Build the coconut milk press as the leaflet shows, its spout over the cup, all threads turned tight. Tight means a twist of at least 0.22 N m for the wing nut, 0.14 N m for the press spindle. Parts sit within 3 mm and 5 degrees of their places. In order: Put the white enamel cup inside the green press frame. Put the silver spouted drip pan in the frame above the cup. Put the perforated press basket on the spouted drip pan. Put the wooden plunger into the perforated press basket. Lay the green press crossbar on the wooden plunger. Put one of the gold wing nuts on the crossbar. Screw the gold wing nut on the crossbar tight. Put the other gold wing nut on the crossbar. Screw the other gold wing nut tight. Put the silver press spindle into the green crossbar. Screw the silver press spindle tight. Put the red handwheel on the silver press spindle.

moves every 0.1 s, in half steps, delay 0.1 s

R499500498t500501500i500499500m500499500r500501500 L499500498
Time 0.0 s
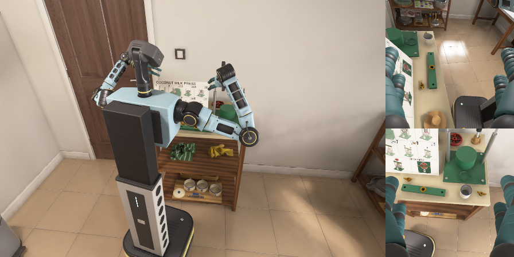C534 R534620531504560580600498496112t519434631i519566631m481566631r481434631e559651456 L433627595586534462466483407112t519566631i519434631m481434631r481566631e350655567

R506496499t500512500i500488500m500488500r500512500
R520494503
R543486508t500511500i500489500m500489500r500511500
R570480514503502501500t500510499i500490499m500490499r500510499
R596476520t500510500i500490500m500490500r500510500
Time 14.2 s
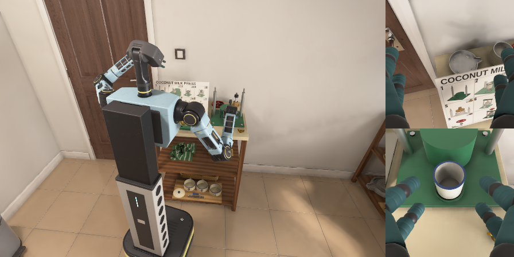C534 R559699584510560580599499488066t519459631i519541631m481541631r481459631e531690470 L429624641527556578594501467112t519566631i519434631m481434631r481566631e355635574

B500509493
B501519486
B502529479
R492496502499500498500 L488502503501500497500 B503539472
B503547466
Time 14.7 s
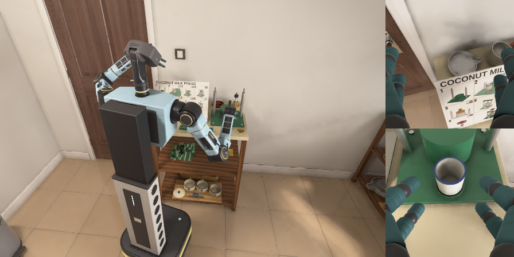C534 R556699581514559579599499484066t519459631i519541631m481541631r481459631e520690469 L429624644531556577593501462112t519566631i519434631m481434631r481566631e350635583

R496498500 B504554460
B505559456
B505563453
L498500501 B505566451
B506567450
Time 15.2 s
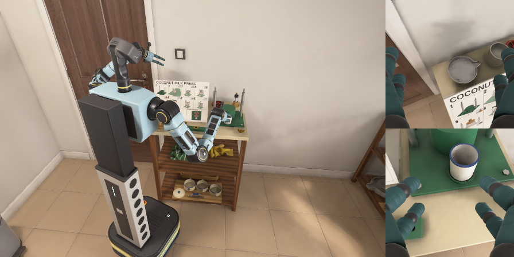C534 R543699574526560576595499468066t519459631i519541631m481541631r481459631e489690469 L427624657543556571585500448112t519566631i519434631m481434631r481566631e340635609

B506566451
B505564453
B505560456
B505555459
B504548464
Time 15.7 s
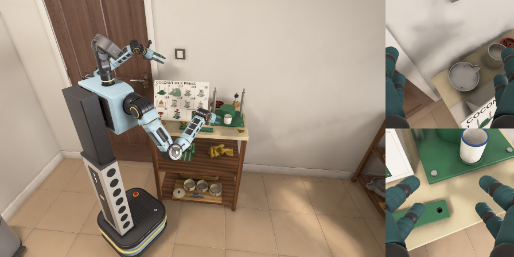C534 R528699570539560570588498452066t519459631i519541631m481541631r481459631e458690475 L428624671555556562575500434112t519566631i519434631m481434631r481566631e335635639

B502541470
B502532477
B501522484
B501511491
hold
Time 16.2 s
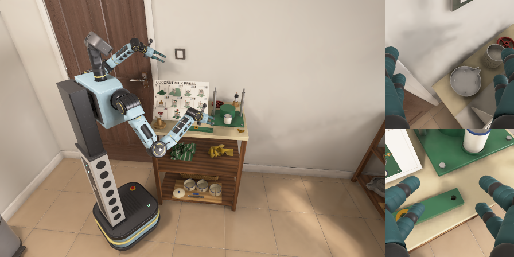C534 R520699569545560566583498444066t519459631i519541631m481541631r481459631e444690479 L430624679560556557569500427112t519566631i519434631m481434631r481566631e334635652

hold
hold
hold
hold
hold
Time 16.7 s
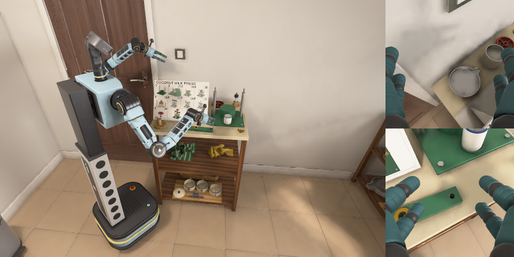C534 R520699568545560566583499444066t519459631i519541631m481541631r481459631e444690479 L431624678560556557568500427112t519566631i519434631m481434631r481566631e334635652

hold
hold
R498486492503496499500 L499504497497498501500t500494500i500506500m500506500r500494500
R496470485503492499500 L501514498492496497500t500488500i500512500m500512500r500488500
R495452475506486499500 L504528498485492497500t500488500i500512500m500512500r500488500
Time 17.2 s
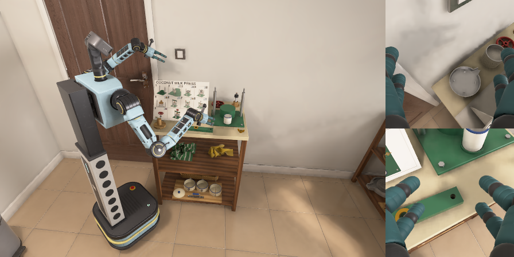C534 R520698567545559567584499445066t519459631i519541631m481541631r481459631e444689478 L431624678560556557569500428110t519563631i519437631m481437631r481563631e334636652

R496442471506484499500 L508540496479488495500t500489500i500511500m500511500r500489500
R497444469506484499500 L512554496472482495500t500489500i500511500m500511500r500489500
R498452474506486499500 L515564496467480495500t500489500i500511500m500511500r500489500
R497468483 L516574498465478495500t500489500i500511500m500511500r500489500
L514580500463478494500t500489500i500511500m500511500r500489500
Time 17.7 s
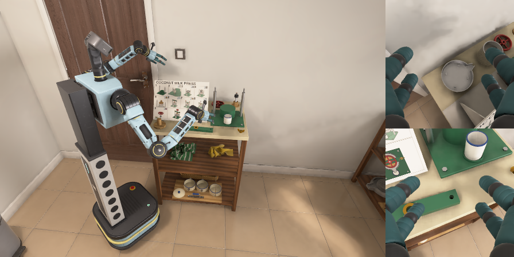C534 R520688562538556573589500454066t519459631i519541631m481541631r481459631e447685472 L433635678556564552576485437074t519544631i519454631m481454631r481546631e337639651

L513584502463478494500t500489500i500511500m500511500r500489500
L511586505461476493500t500489500i500511500m500511500r500489500
L511588505463476494500t500488500i500512500m500512500r500488500
L511590505463478494500t500488500i500512500m500512500r500488500
L511590505463478494500t500494500i500512500m500512500r500488500
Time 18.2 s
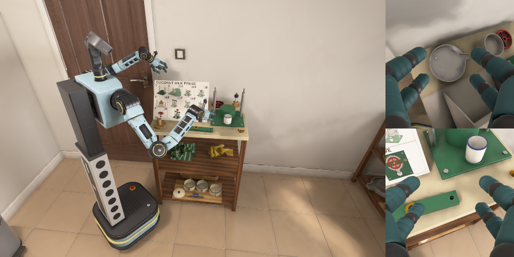C534 R519687562537556574589500455066t519459631i519541631m481541631r481459631e447685472 L436653678551575542584467457042t519528632i519469632m481469632r481531632e339646650

L511588505464478493500t500495499i500506499m500506499r500494499
L511588502466478494500
L510590499466480494500t500494499i500506498m500506498r500494498
L510590499467482495500t500501500i500501500m500501500r500499500
L509590497470482494500t500498499i500505499m500505499r500495499
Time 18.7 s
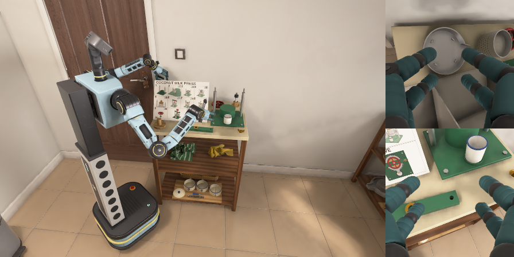C534 R519687562537556574589500455066t519459631i519541631m481541631r481459631e447685472 L439672679549582530587455480024t519519631i519479630m481479630r481521630e341653648

L508590496472482495500t500502501i500500501m500500501r500500501
L508590496472482495500
L509590494472482495500t500501501
L508588496473482494500
L506582494475484495500
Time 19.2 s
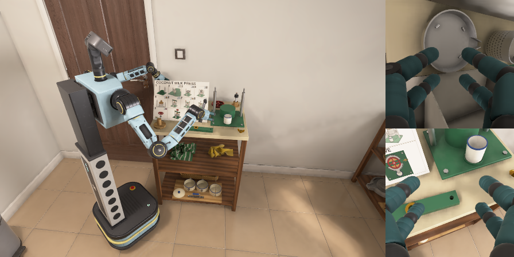C534 R519687562537556574589500455066t519459631i519541631m481541631r481459631e447685472 L442691678549585518587450502025t519521631i519480631m481480631r481520631e343660645

L505572496477486494500
R498498499 L505554496483490496500
L502538497488492497500
L499520497
hold
